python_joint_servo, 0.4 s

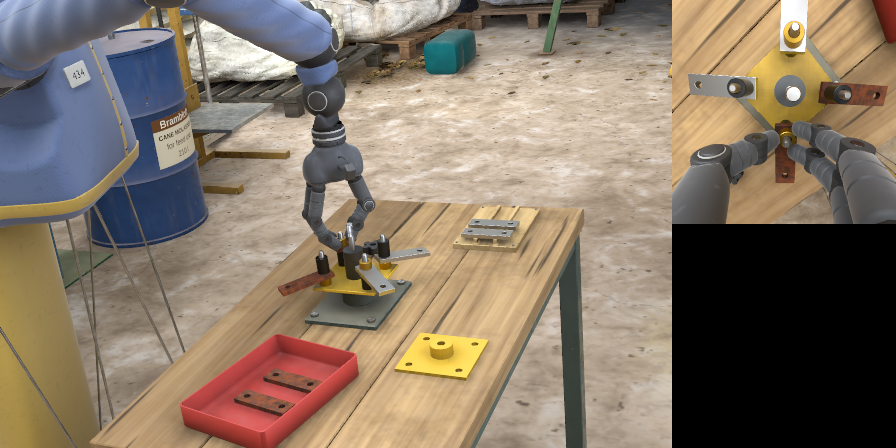R joints 113 33 -126 120 -61 5 -38, 652 -166 119, 0 0 -100, -87 -49 0, 12, tips 0 -17 176, 15 19 179, -15 15 177. Torso joints 730. Base. Camera 975 -1810 816, -18 91 -37, 98 15 -12
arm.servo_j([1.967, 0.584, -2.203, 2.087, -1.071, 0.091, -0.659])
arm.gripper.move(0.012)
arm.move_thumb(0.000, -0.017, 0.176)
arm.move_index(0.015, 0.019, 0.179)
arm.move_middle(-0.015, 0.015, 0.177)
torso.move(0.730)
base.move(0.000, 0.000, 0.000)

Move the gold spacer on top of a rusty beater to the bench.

arm.servo_j([1.983, 0.589, -2.194, 2.094, -1.081, 0.106, -0.657])
arm.gripper.move(0.000)
arm.move_thumb(0.000, 0.002, 0.167)
arm.move_index(0.015, -0.001, 0.171)
arm.move_middle(-0.015, 0.001, 0.172)
